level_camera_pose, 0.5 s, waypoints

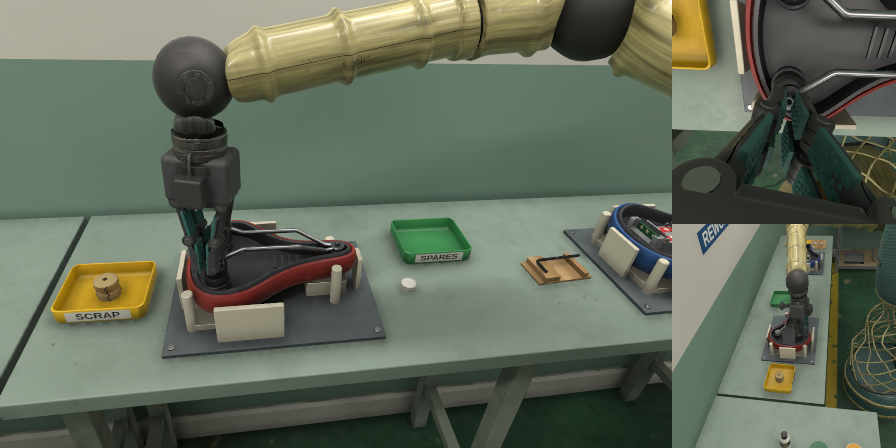R -151 386 487, -2 100 -7, 99 1 -11, 8. Camera 511, 3 56 83, 100 -5 0
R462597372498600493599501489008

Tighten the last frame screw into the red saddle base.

R460598373495600495561499421000
